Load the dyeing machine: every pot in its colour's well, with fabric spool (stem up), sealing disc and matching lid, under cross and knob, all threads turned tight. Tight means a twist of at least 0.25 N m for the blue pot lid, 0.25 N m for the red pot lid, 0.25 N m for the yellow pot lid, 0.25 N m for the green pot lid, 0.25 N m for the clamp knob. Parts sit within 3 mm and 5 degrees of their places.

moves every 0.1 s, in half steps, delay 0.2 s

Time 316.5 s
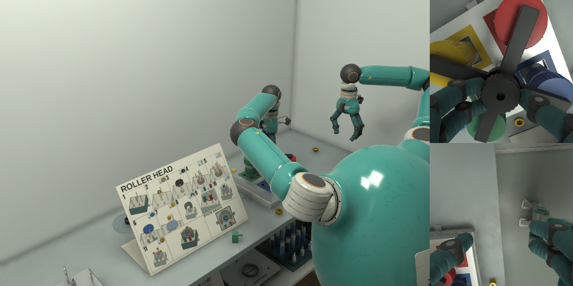C528 R617684614500600500565500424060t500461646i512538647m488538647e690637606 L547705617499600500514500401029t500524645i512475647m488481645e518651548

L508500503500518500500
L510500504500514500500
L511500502499510497500t500483494m500503499
hold
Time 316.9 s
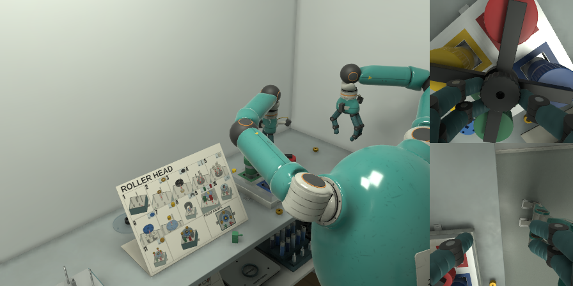C528 R617684614500600500565500424060t500461646i512538647m488538647e690637606 L546705617499600500501500400029t500524645i512474647m488482645e518651548

hold
L512498500500502500500t500487496i500514496m500501500
Lt500496499i500505499
Lt500501500i500499500m500499500
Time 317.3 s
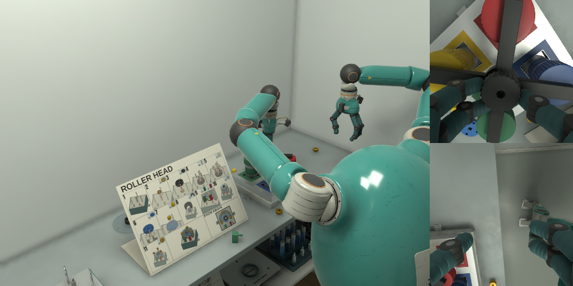C528 R617684614500600500565500424060t500461646i512538647m488538647e690637606 L546705618500600500499500400028t500524645i512474647m488483645e518651548

L512496500t500502500i500498500m500498500
L512480500t500503500i500497500m500496500
L509460496t500504500i500496500m500495500
L492448471t500507500i500495500m500489500
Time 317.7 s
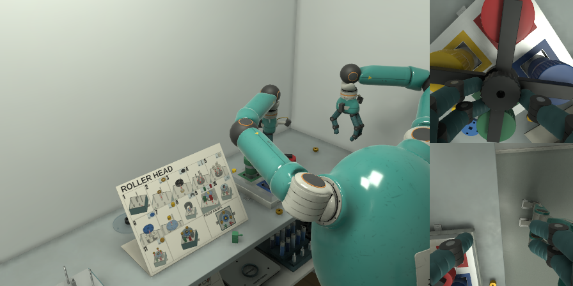C528 R617684614500600500564500424060t500461646i512538647m488538647e690637606 L546704618500600500498500400034t500527645i512472647m488480646e519650548

L468452442500496500500t500504500i500499500
L453458424500492500500t500511500i500492500m500485501
L450464417t500517500i500484500m500481501e421472434
L450466414498494499500t500524500i500476500m500476501
